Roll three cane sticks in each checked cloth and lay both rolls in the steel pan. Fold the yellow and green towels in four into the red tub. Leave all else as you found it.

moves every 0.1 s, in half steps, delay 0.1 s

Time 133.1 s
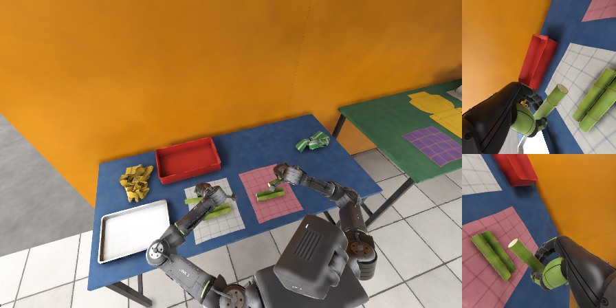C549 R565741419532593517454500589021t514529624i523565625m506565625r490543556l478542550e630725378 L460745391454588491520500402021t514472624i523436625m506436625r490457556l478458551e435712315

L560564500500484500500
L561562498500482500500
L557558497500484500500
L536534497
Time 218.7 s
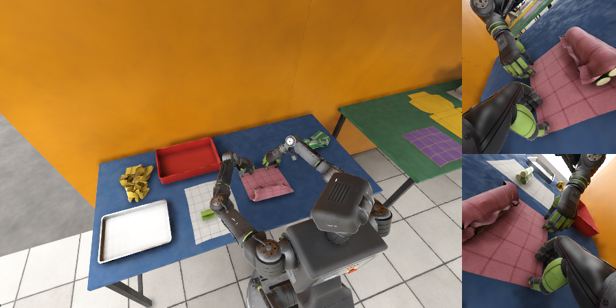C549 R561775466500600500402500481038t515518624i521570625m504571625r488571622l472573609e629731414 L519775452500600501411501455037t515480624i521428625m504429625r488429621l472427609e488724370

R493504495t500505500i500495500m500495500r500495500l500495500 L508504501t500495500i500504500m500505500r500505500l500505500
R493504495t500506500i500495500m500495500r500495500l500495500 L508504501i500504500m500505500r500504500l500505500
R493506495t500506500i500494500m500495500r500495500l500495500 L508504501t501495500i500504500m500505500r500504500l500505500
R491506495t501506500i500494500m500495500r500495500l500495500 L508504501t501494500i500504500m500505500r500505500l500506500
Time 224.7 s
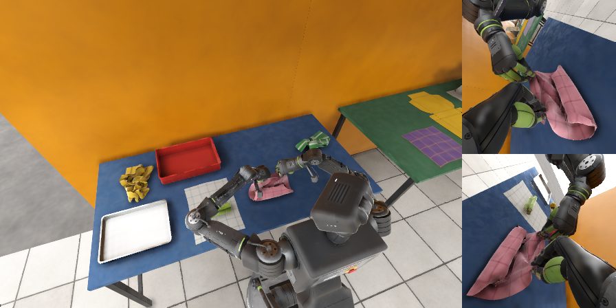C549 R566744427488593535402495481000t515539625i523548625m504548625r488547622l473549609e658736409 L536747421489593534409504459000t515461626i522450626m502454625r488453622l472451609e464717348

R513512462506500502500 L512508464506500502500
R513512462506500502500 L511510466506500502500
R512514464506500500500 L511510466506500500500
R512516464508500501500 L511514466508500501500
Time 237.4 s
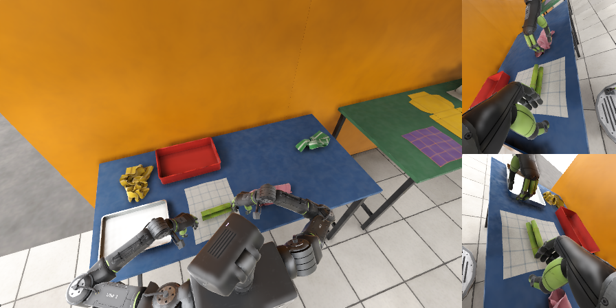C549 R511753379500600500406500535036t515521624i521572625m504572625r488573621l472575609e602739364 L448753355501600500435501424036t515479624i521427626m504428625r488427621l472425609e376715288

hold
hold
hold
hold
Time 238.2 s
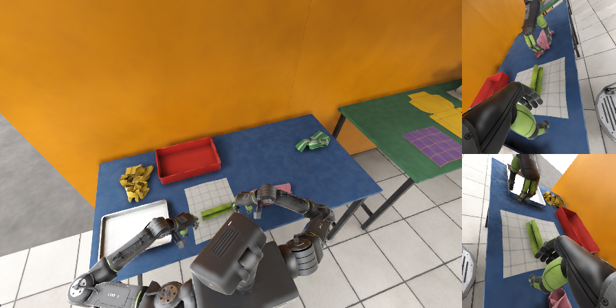C549 R512754379500600500406500533037t515521624i521573625m504573625r488573621l472575609e602739364 L449754355500600500434500425037t515479624i521427626m504427625r488426621l472425609e376715288

R491522479500470500500 L523520496500524500500
R490524477500468500500 L527522496500528500500
R490524477500466500500 L527522496500528500500
R492524477502466501500 L527524496502526501500
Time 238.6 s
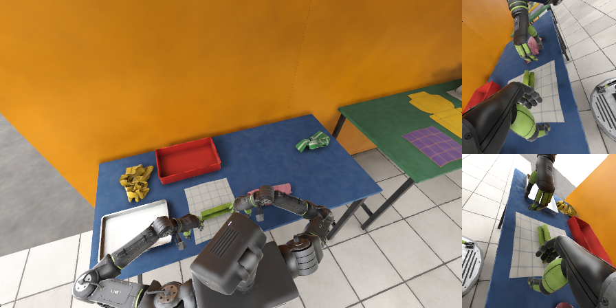C549 R510758375500600500401500512046t515516624i521577625m504577625r488578621l472580609e601741363 L454758355500600500422500437046t515483624i521423626m504423625r488423621l472420609e378718292

R492524477502468501500 L525522497502526501500
R491522479499472502500 L523520496500524500500
R492518482500476500500 L519516496500520500500
R497512486500482500500 L514512497500514500500
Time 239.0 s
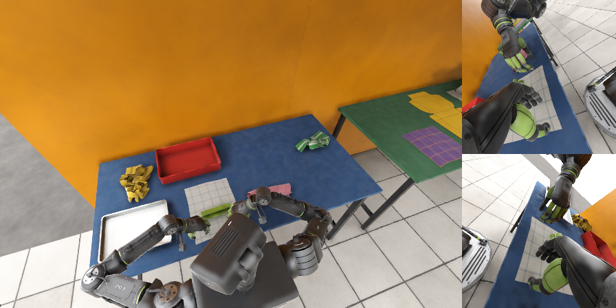C549 R508764370499600500401499488046t515516624i521577625m504577625r488578621l472580609e599743363 L459763354500600500411500454046t515484624i521423626m504423625r488423621l472420609e380722297

R498508489500486500500 L510508497500510500500
R498504493
L503500499
hold
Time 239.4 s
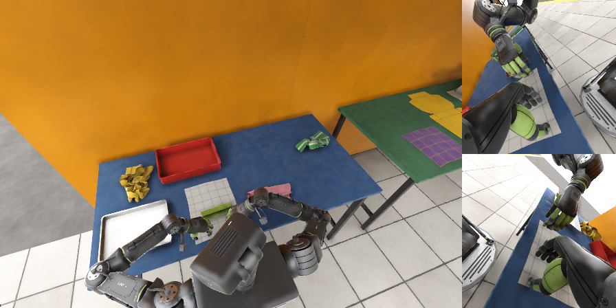C549 R507766368500600500403500478046t515516624i521577625m504577625r488578621l472580609e598744363 L461766354500600500408500461046t515484624i521423626m504423625r488423621l472420609e381723299

hold
R501508498 L501508498
R499520497 L500518500
R499524497 L501524503501502498500
R497524497 L501524503
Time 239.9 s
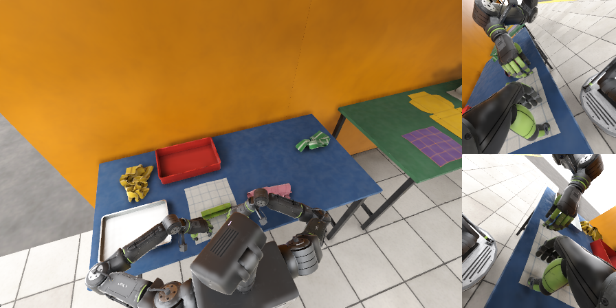C549 R507769368500600500402500478046t515516624i521577625m504577625r488578621l472580609e598745362 L461768354500600500408500461046t515484624i521423626m504423625r488423621l472420609e381724299

R497524497 L501524503
R499522497 L501522503502500501500
R501512498 L499512502
hold
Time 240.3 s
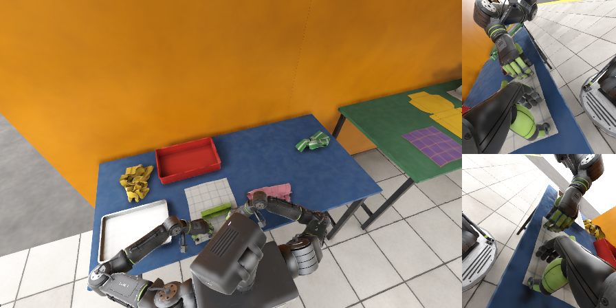C549 R506774368500600500402500478046t515516624i521577625m504577625r488578621l472580609e598747360 L461774355501600500408501462046t515484624i521423626m504423625r488423621l472420609e382727298

hold
hold
R501500498 L501500498
R501502498 L501502498
R501504498 L501502498
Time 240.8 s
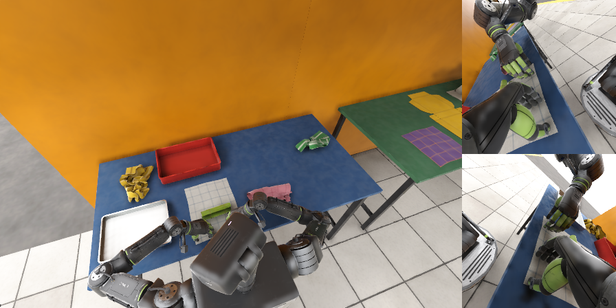C549 R506775368500600500402500478046t515516624i521577625m504577625r488578621l472580609e599747360 L461774355501600501408501461046t515484624i521423626m504423625r488423621l472420609e382727298

R501504498 L501502498
R501504498 L501504498
R501504498 L501504498
L501502498
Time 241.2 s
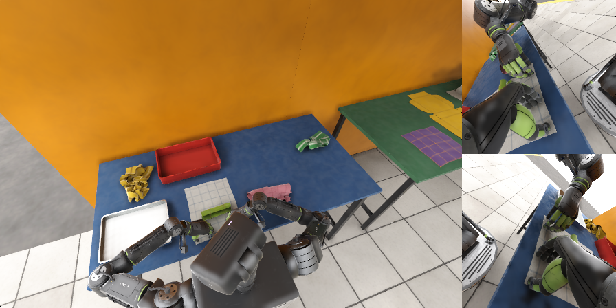C549 R506776368500600500402500478046t515516624i521577625m504577625r488578621l472580609e599747360 L461775355501600501408501461046t515484624i521423626m504423625r488423621l472420609e382728298

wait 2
R499504497t500505500i500495500m500495500r500495500l500495500 L502502501t500494500i500506500m500504500r500505500l500505500
R496504499 L506502502
R494504498i500495500r500495500l500495500 L508504501i500506500m500504500l500505500
R494504498t500505500i500495500m500495500r500495500l500495500 L506504500t500495500i500506499m500504500r500505500l500505500
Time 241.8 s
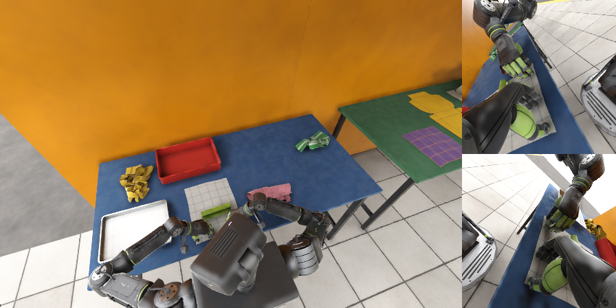C549 R506776368500600500402500478042t515517624i521575626m504574625r488574621l472576609e598748360 L462775355500600501408501461041t515481624i521426626m504425625r488426621l472424609e383728299

R493504497i500494500m500495500r500495500l500495500 L506502500i500506500m500504500r500505500l500505500
R493504497t500504500i500494500r500495500l500495500 L507502503t501495500i500506500m500504500l500505500
R493504497t501505500i500494500m500495500r500495500l500495500 L509502504t501495500i500504500m500504500r500505500l500505500
R493504497i500494500m500495500r500495500l500495500 L507504503t501494500i500506500m500504500r500505500l501505500
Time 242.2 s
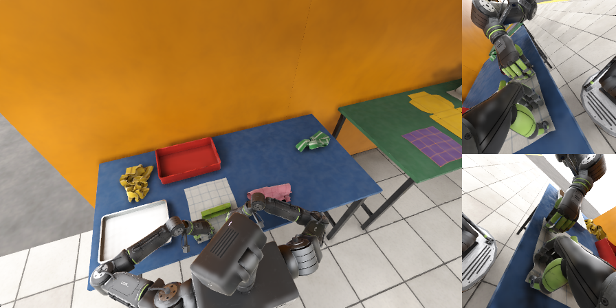C549 R504776368500600500402500478033t514520624i521568626m504568625r488568621l472570609e596748361 L463775356500600501408500461032t514479625i521433626m504430625r488432621l472430609e384729301

R493502495t501505500i500494500m500495500r500495500l500495500 L508504501i500506500m500504500l501505500
R495504496t500505500i500494500m500495500r500495500l501495500 L508502501t500493500m500504500r500505500l500505500
R494504498t500505500i500494500m500495500r500495500l501495500 L510502502t500493500i500506500m500504501r500505500l500505500
R493504497t500505500i500494500m500495500r500495500l500495500 L509502504t500493500i500506500m500504501l500505500
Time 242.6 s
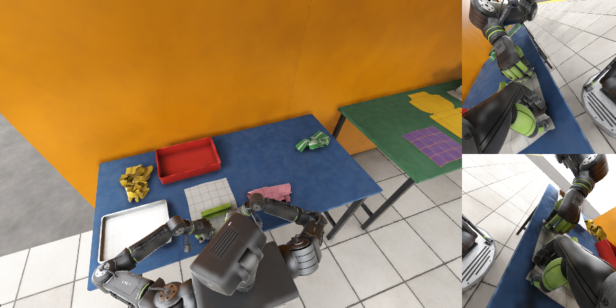C549 R502775367500600500402500478024t515524624i521562626m504563625r488562621l472564609e595749361 L464775357500600500408500461024t515476625i521439626m504435625r488437621l473435609e384729302

R493504495t500506500i500494500m500495500r500495500l500495500 L507504503t501492499i500506500m500505500r500505500l500505500
R493504495t500506500i500494500m500495500r500495500l500495500 L508504501t501492499i500506499m500506499r500505500l500505500
R493504497t500506500i500494500m500495500r500495500l500495500 L508502501t500492499i500506499m500506499r500505500l500505500
R494504498t500506500i500494499m500495500r500495500l500495500 L508502501t500493500i500506500m500505500r500505500l500505500
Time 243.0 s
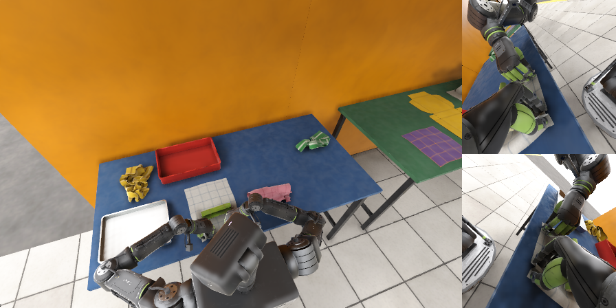C549 R501775367500600500402500478011t515529625i521554626m504556625r488556622l472558609e593750362 L466775357500600501408500461010t515469625i521447625m504441625r488444622l472442609e385730303

R495504496t500507500i500494499m500495500r500495500l500495500 L508502501t500494500i500504500m500505500r500505500l500505500
R493504495t500507500i500495499m500495500r500495500l500495500 L508502501t500494499i500504499m500505500r500505500l500505500
R493504497t501508499m500495500r500495500l500495500 L507502503t501492499m500505500r500505500l500505500
Rt501509499m500496500 Lt501492499m500505500r500504500
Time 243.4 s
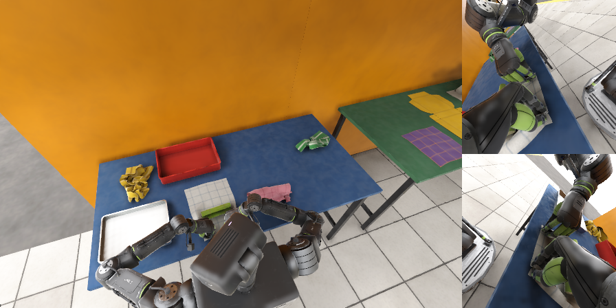C549 R500775367500600500402500478001t514534625i521549625m504551625r488550622l472552609e592750362 L467775358500600500408500461001t514465625i521451625m504447625r488449622l472448609e386730304

R499504497t501508499 Lm500505500
Rt502515495i499494497m500497498 L501504498t500492499l501501500
R501504498t503526490i498489495m501494496 Lt501491497m500502499
Rt505534485i498485493m501491495 Lt502480493i499510497m501504498
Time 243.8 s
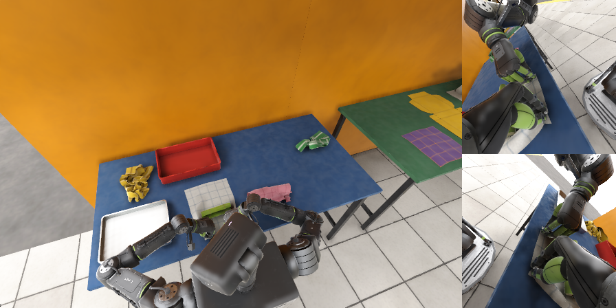C549 R499775366500600500402500478000t514535626i521547625m504548626r488547622l472549609e592750362 L468775358500600500408500461000t514463625i521449626m504452626r488453622l472451609e386730305

Rm501492496 Lt504470487i498515494m501507496
R500502500i500485493 Lt504468485i498517492m501508495
hold
R501500498 L502502501
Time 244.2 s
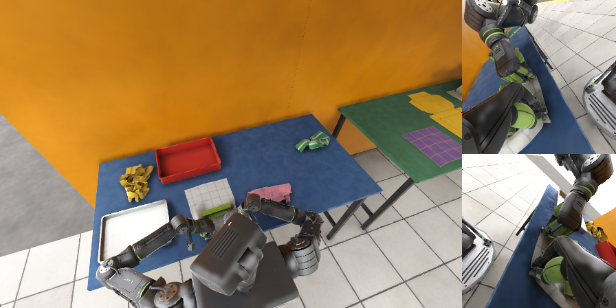C549 R499775366500600500402500478000t513537625i520547625m503546625r488547622l472549609e592750362 L468775358500600500408501461000t514461625i521449626m504452626r488453622l473451609e386730305

R499496497 L502496501
R498488499501500503500 L501490503504500500500
R497480501503500503500 L501482503i500518492
R497474503506500502500 L499476502506500502500
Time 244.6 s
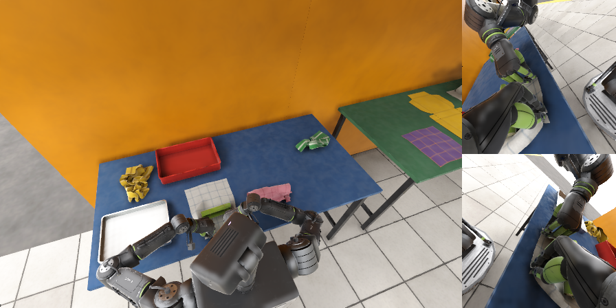C549 R499774367499600501402499478000t514537625i521547625m503546625r488547622l472549609e591750363 L468774359501600502408501461000t513460625i519448626m504451625r488453622l473451609e386730305

R497474503506500502500 L499476504506500502500
R495476507504500501500 L500476506
R496476509 L499478508
R496478511498500499500 L498478510
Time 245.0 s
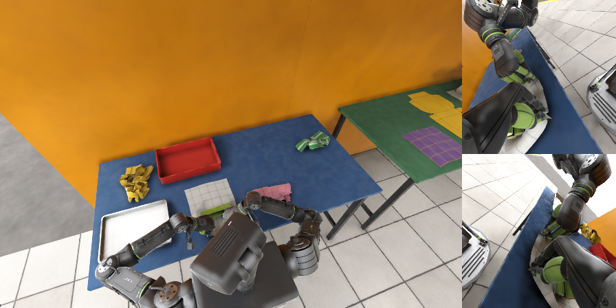C549 R498769368498600504403499478000t514537625i521548625m503546625r488547622l472549609e590748365 L467769360500600505408501461000t513460625i520448626m504451625r488453622l473451609e385728306

R496478511 L498478512
R495478513498500499500 L498480512498500499500
R494480515498500499500 L498482512496500499500
R494482515496500499500 L497482514
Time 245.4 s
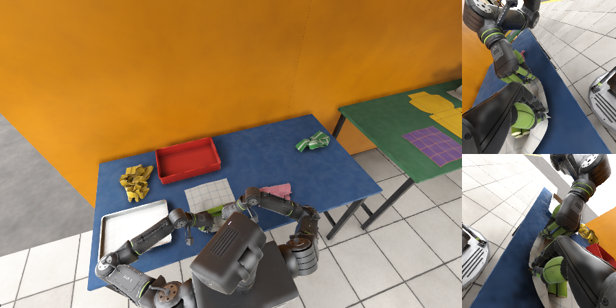C549 R497765371498600503402499478000t514537625i521548625m503546625r488547622l472549609e588746368 L467766362500600504408502461000t513460625i520448626m504451625r488453622l473451609e386726308

R493482517 L496484516497500501500
R494484515498500499500 L494486515497500501500
R496488516 L495488513498500499500
R498492512 L498490510
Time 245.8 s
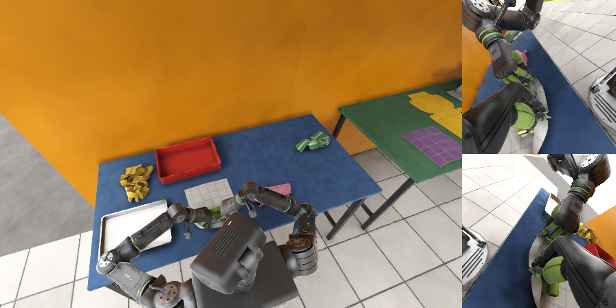C549 R495761375499600501402499478000t514537625i521548625m503546625r488547622l472549609e584744371 L466762366500600501408501461000t513460625i520448626m504451625r488453622l473451609e387725311

R497492507498500499500 L499492508
R499494504 L499494504
R499496502
hold
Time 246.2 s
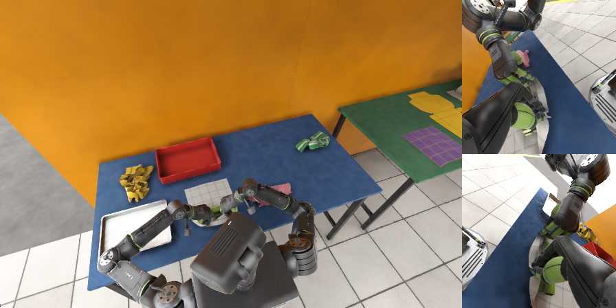C549 R495760377499600499402499478000t514537625i521548625m503546625r488547622l472549609e583744372 L465761368501600501408501462000t513460625i520448626m504451625r488453622l473451609e387724311

hold
R501496503 L499496502498500499500
R499492508498498499500 L499492508496500500500
R497488514496498499500 L499488514494500500500
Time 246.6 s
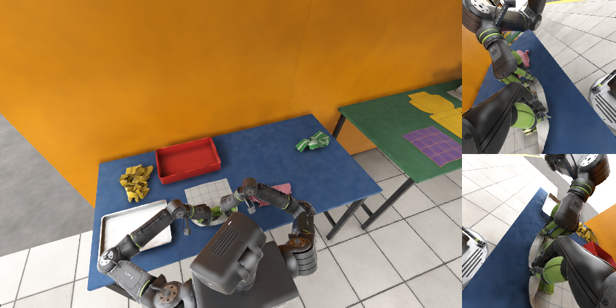C549 R495760378500600499402499478000t514537625i521548625m503546625r488547622l472549609e583744372 L465761368501600500408501461000t513460625i520448626m504451625r488453622l473451609e387724312

R497486518494498498500 L497484518494500498500
R496486520494500498500 L495484519494500498500
R496488520494500498500 L495486519494500500500
R494488521496498499500 L496488520494500500500
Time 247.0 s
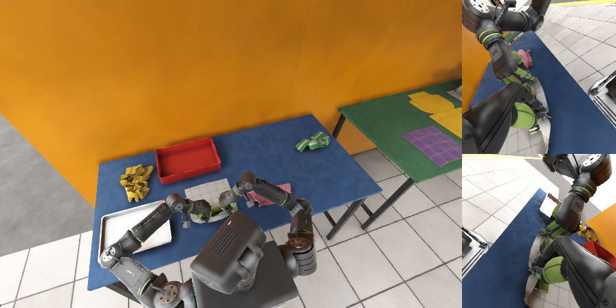C549 R494758382501600495403500477000t514537625i521547625m503546625r488547622l472549609e580742374 L464758373502600495408500461000t513460625i520448626m504451625r488453622l473451609e388723315

R494488521494498498500 L496490520492500499500
R496490522494498498500 L496492522492500499500
R496494522494498498500 L496494522492500499500
R493496523494498498500 L494498521493500497500
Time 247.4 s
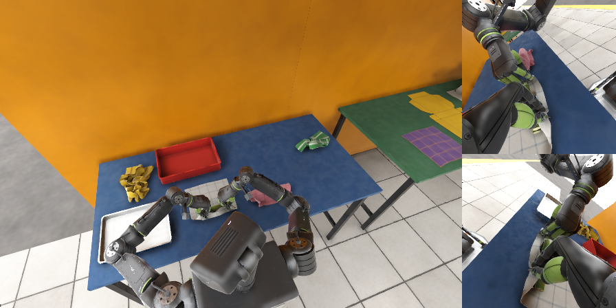C549 R492756387503600491403501475000t514537625i521547625m503546625r488547622l472549609e577740376 L463756377503599489408499462000t513460625i520448626m504451625r488453622l473451609e391722319

R493498523493500497500 L493500523493500497500
R493498523491500496500 L491500522492500499500
R493500523491500496500 L493500523490500498500
R491502522490500498500 L493502523491500496500
